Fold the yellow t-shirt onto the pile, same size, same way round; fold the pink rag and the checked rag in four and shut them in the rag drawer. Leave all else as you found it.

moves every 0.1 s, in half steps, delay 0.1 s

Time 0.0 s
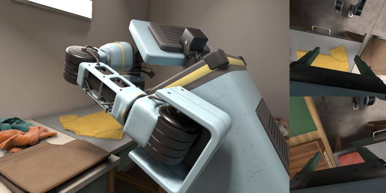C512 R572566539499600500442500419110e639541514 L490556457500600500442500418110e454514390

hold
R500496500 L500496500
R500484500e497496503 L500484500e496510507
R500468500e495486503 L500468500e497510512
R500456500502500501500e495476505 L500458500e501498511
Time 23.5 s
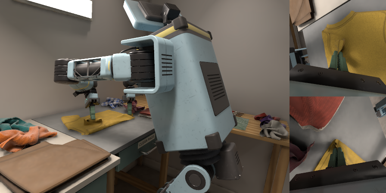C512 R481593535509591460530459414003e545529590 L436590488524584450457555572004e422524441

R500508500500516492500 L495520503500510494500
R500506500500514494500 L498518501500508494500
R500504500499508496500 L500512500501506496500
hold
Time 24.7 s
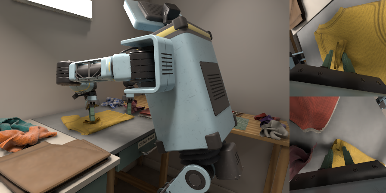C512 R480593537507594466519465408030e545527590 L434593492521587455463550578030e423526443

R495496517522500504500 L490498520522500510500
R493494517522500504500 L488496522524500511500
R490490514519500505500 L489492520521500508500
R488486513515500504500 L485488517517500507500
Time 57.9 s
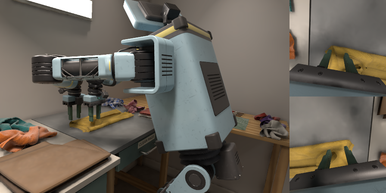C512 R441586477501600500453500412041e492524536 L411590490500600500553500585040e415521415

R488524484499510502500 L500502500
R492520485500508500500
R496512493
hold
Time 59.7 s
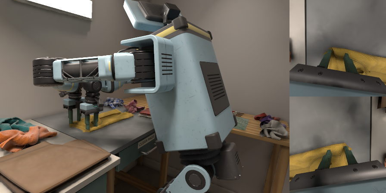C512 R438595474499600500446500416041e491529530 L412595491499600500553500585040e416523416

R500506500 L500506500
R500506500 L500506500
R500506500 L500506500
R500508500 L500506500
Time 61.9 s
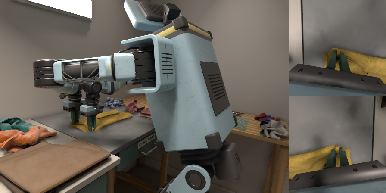C512 R438597474500600500447500415013e491531529 L412597491500600501554499584012e416525416

hold
R500506500500502500497 L499506498498500501497
hold
L501508498500500500497
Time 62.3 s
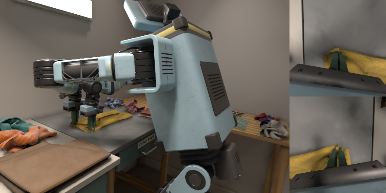C512 R438597474499600500446500416007e491531529 L412597491499600500553500585003e416525416

hold
R500506500500500500497 L499506498
L499506498498500499504
hold
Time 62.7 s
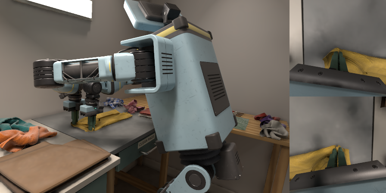C512 R438597474499600500446500416006e491531529 L412597491499600501553499585003e416525415

hold
hold
R499506502499500498504
hold
hold
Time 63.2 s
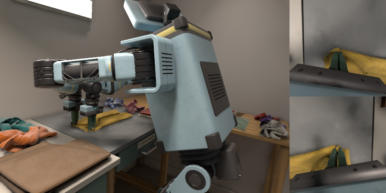C512 R438597474500600500447500416006e491531529 L412597491500600501553500585003e416525416

L501508498
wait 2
R501498502 L501500498
R501492504 L502492501
R503484505 L503484505
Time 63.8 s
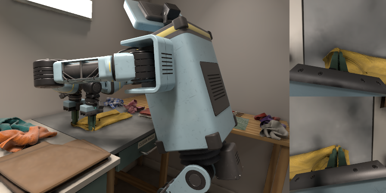C512 R438597474500600500446500416006e491531529 L412597491500600500553500585003e416525416

R505476505 L504478507
R506474508500498500500 L506476510498500499500
R508474510 L505474512
R508474515498500501500 L507474514498500501500
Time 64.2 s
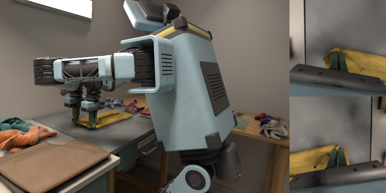C512 R439592475500600500447500415006e492529532 L413592492500600499553501585003e416523417

R510474515495500503500 L510474515495500503500
R512476518495500503500 L512476518493500504500
R512480518495500503500 L511480520493500504500
R511482520493500502500 L511482520495500503500
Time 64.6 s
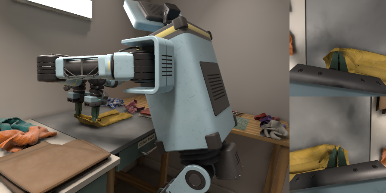C512 R442586479498600497447496415006e493526538 L415587496498600496553505585003e416520421

R512484518495500503500 L512484518495500503500
R510488515495500503500 L510488515
R509492513 L509492513498500501500
R506496508 L504496507
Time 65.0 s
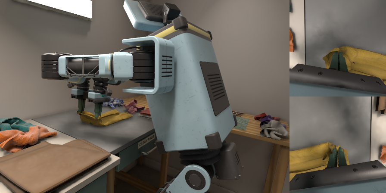C512 R444583483495600493447492415006e496526546 L417584500496600493553508584003e417519427

hold
hold
hold
hold
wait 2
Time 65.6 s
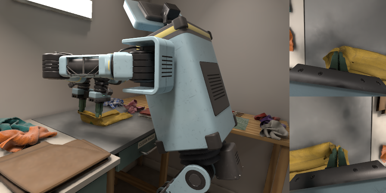C512 R444583483495600493447492415006e496526547 L418583500496600492553509584003e417518428

R500500500
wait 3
B500497500
B500490500
L501500502 B501483500
B501477500
B501472500
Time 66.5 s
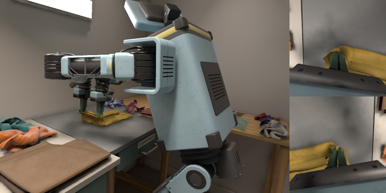C512 R446583486496600493447492415006e498526550 L419583503496600493553509584003e419518431

L500500500499500502500 B501468500
B502466500
B502466500
L499500502 B502467501
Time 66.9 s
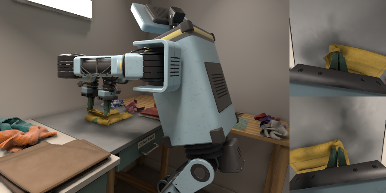C512 R453583497495600493447492415006e506526561 L427583514495600492553509584003e426518442

B501469501
B501473500
B501478500
B501484500
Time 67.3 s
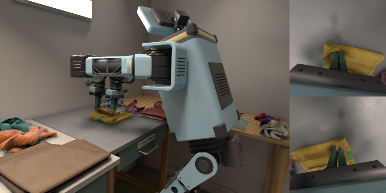C512 R461583509495600493447492415006e513526573 L434583526495600492553509584003e434518454

B500491500
hold
hold
hold
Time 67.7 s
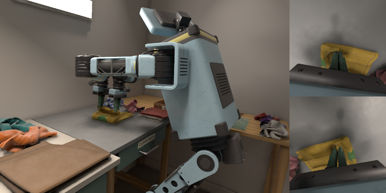C512 R463583513495600493447491415006e515526576 L437583530495600492553509584003e436518458

hold
hold
hold
hold
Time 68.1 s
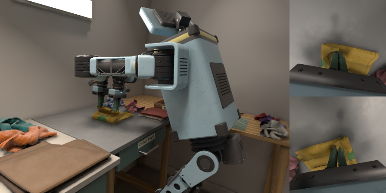C512 R463583512496600493447492415006e515526576 L436583529495600492553509584003e436518457

R503498505498500501500 L501498502498500501500
R506494510 L504494507
R509492513495498503500 L507492512495498503500
R510492511493496502500 L509492513495498505500
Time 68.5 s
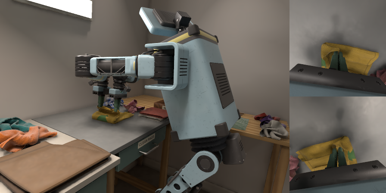C512 R464582514495600492447490416006e516526578 L437583530495599491553510584003e436518459

R510494515493498502500 L510492515493498504500
R512494518493498504500 L510492517493496504500
R513494520493498504500 L512494518493496504500
R513494520491496504500 L512494518493498504500
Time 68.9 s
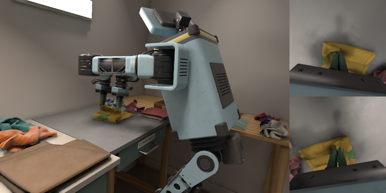C512 R466581517492599487449485415006e519526584 L439581533492599486550516585003e438517465

R513496520491496504500 L511496520491498504500
R515498523490496506500 L511498520490496506500
R515500523490498506500 L513500522490496506500
R514502524488498505500 L515502523490498508500
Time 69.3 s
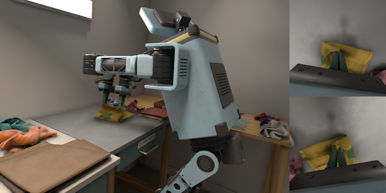C512 R469580521489597480452478415006e525528591 L441580537489597480548523585003e441516472

R516504525488498505500 L515504523490498508500
R516508525488496507500 L515506523490498508500
R514508524490496508500 L513508522488498505500
R514510524490498506500e537510531 L513512522488498505500
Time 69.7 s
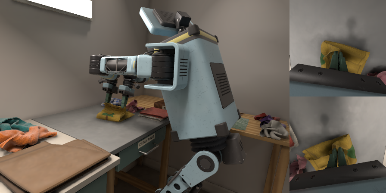C512 R472581527485595472455468417006e533532599 L444581542485595472545532584003e446517482

R513510522490498506500 L511512520490498508500
R513512520490498506500 L510512517490498508500
R512512518490498506500 L510512517492500506500
R510514515491500504500 L510514515493500504500
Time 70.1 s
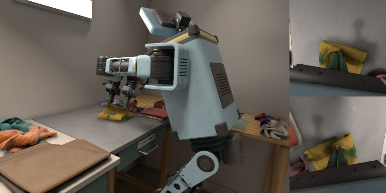C512 R475583532482592465458460418006e541534605 L447583547481591464542541581003e453519491

R508516515493500504500 L507514512493500504500
R509518513493500504500 L508516510493500502500
R506516510493500502500 L506514510495500503500
R506516508493500502500 L504514507495500503500
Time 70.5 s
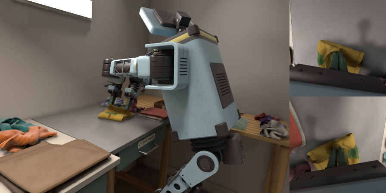C512 R476586535479589459460454421006e547538608 L449586549479589459540546579003e458521497

R504514507495500503500 L502512507495500503500
R505512505 L503512505
R501506502498500501500 L503506503498502501500
hold
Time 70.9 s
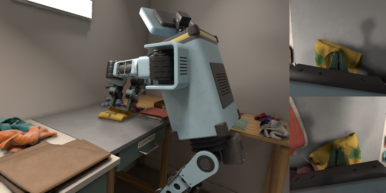C512 R477589537478587456460451423006e551540609 L450589551478587456540549577003e463524500

R500502500
hold
hold
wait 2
Le501510498
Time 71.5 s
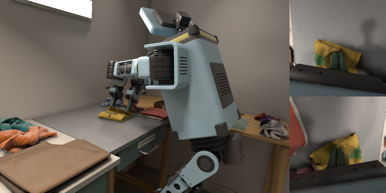C512 R477590537477586455461450423006e551541610 L450589551477587456540550577003e463524501

Le501522496
Le502526494
L498502499e503526497
R501500502 L500502500498498501500e508520502
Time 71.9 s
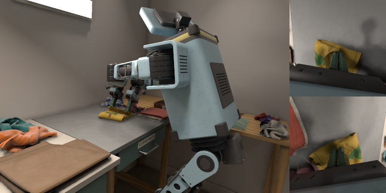C512 R477590537477587455461450423006e551541609 L450589551477587456540550577003e463527500

R503502505498498501500 L501502502497496503500
R504502507495496503500 L503502503495496503500
R506502510493494504500 L503504505493496504500
R507504512491494504500 L501506504493494504500
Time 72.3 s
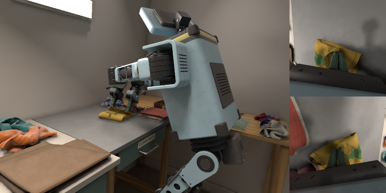C512 R478590538477586454462448423005e553541610 L450590551477585453538552577003e465530501

R507504514491494504500 L503504505493494504500
R505504512493494502500 L503502505493494504500
R504504507495496503500 L503502503495496505500
R503502505498498501500 L502502501495498503500
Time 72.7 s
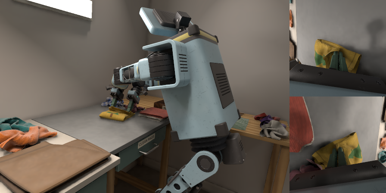C512 R479591540477582447467443425005e557543612 L450591552477582447533557575003e473531506

L500502500
L500500500500500500500
hold
L498500499
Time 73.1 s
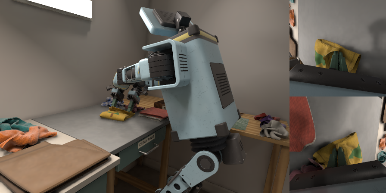C512 R480591541477581446468442425005e558543612 L451591553477581446531559574003e475531508

hold
R501500502500500500513 L499500502500500500516
R503498505 L501500502
R504496507502498499500 L503498505502500499500
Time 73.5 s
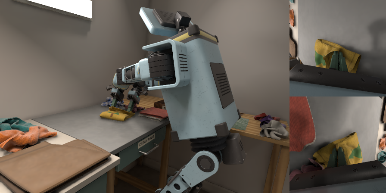C512 R480591541477581446468442425009e558543612 L451591553477581446531559575005e475531508

R505492512507498498500 L505492512507500496500
R505492514512500495500 L506490516514500493500
R507492514517500492500 L507490519519500493500
R505490512519500493500 L507490514519500491500
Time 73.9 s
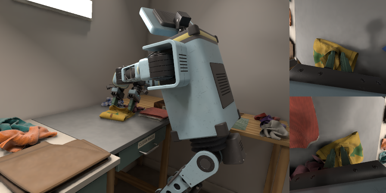C512 R481589543479584450467446422018e558541613 L452590555479584450533554578019e473530507

R504488509519500493500e475468500 L504488509519500491500
R503486505521500491500 L503488505521500491500
R501484502521498491500 L499484502521498491500
R498482499521498491500 L499482498519498491500
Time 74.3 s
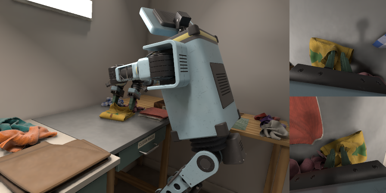C512 R482587546484592463464460416018e553535612 L453587557484592464536540585019e464529501

R499480498519498491500 L499480498519498491500
R499482496517498492500 L499482498519498493500
R499482496516500494500 L499484498516498494500
R497484497514500495500 L499486496512500495500
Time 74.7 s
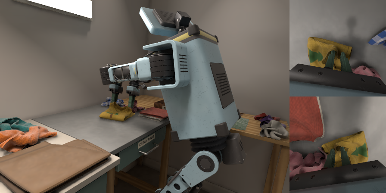C512 R481583545490597477464475410018e545529610 L452583557490597477537524590019e456528492

R499488498509498496500 L499488496507500496500
R499494498 L499494498505500497500
L500498500
hold
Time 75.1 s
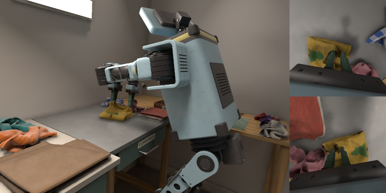C512 R481580544493598484463482409018e541526608 L452580556493599484537517591019e452529488

hold
hold
hold
hold
R501504502 L501504504498498501500
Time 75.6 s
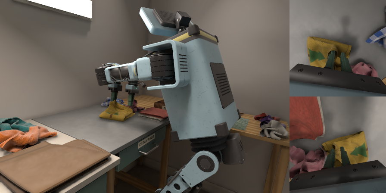C512 R481580544493598484464482409018e541526608 L452580556493599484537517591019e452529488

R503510505498500499500 L504506509496498501500
R504512507 L505508514496500501500
R504512509498500499500 L505508514495500503500
R504512509498498501500 L505510512495498503500
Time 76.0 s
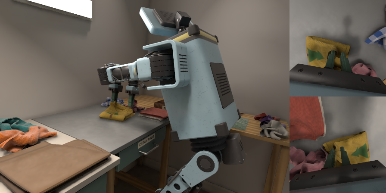C512 R482582545493598483464481409018e542527608 L453582558493598481536520591019e454529491

R504512509 L507510512496498501500
R506514510498500499500 L507512514496498501500
R506514510498500499500 L505514514
R505514512 L505516514498500501500
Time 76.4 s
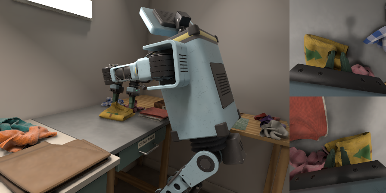C512 R483585548493598481464480409018e544529609 L454584561492597478535524591019e459529496

R503514511 L505516514
R503512513 L507514514
R505510514 L505514514
R506508516504500499500 L506512516504500499500
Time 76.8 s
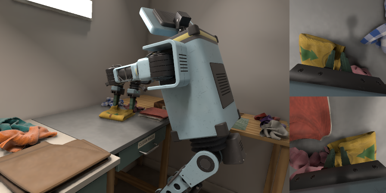C512 R483588550493598481464479409018e547531610 L455588564492597477535525590019e463530499

R507506519507500498500 L507508519507500498500
R508504517509500496500 L507504519511500497500
R507504514509500496500 L507504519514500495500
R504500509507500496500 L505502514512500495500
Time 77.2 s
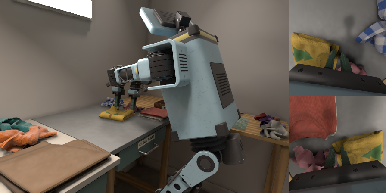C512 R485589554495599486464485408018e548530611 L457589568493598483535518592019e465530501

R501496504507500498500 L503498511509500496500
R499490502507500498500 L504492507509500496500
R499486502505500497500e488482497 L503488505507500498500
R500484500505500497500 L499484504505500497500
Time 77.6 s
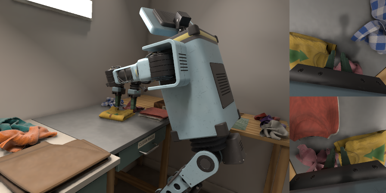C512 R485588555497600491464490407018e546529611 L457588570496599490536511593019e463531499

R500482500505500497500 L501480504505500497500
R502480501505500497500 L501478502507500498500
R500480500504500499500 L500480500
R500488500 L498488499502500499500
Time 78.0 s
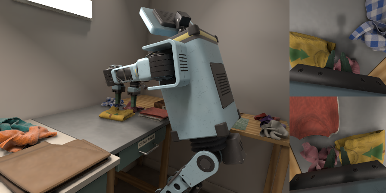C512 R485584555498600494463494407018e544525610 L458584571498600494536506593019e461530497

R500496500
hold
hold
R496500493500500500532 L498500491500500500532
R493500486 L493500480
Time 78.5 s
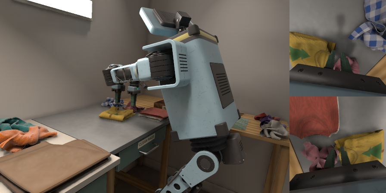C512 R485583555498600495464495407018e544524610 L457583571498600495536505593019e460530496

R492500477500498500500 L489500470
R490502475 L488502468499498502500
R490502475498498501500 L488502466
R489502478498498501500 L488502466
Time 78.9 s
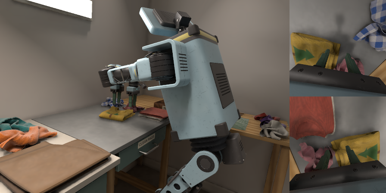C512 R484583551498600495464495407050e541525608 L456583565498600495535506593051e455531491

R492502485 L489502470498498499500
R496506491500498500500 L492504477
R499510496 L495506486
R500516500 L497508495
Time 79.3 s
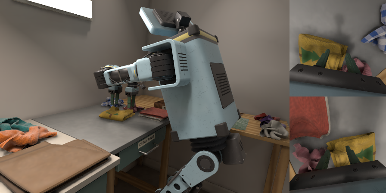C512 R482584547498600494466494406050e538526606 L454584559497600494534506594051e451533485

R500522500 L500516500
R502526501 L500526500
R502528501 L500532500
R500528500 L500530500
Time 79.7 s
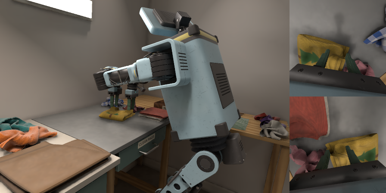C512 R482588547498600494466494406050e538528605 L453587558498600494534507594051e451534484

R500524500 L500528500
R500520500 L500524500
Re500498500
L500502500
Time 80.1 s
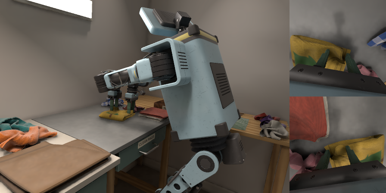C512 R482593547498600494466494406050e539531605 L453593558498600494534507594051e453537484

R500500500
hold
hold
hold
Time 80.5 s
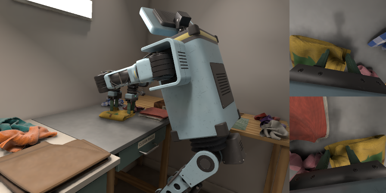C512 R482594547498600494466494406050e539530605 L453594558498600494534507594051e453537484

R500500500 L500502500
R500504500 L501506498
R500508500 L501508498
R500510500 L498510499
R500508500 L498510499
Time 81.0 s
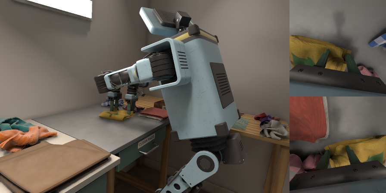C512 R482595547498600494466494406050e539531604 L453595558498600494534507594051e453538484

R501508498 L500508500
R499508498 L500508500
R500508500 L500508500
R500508500
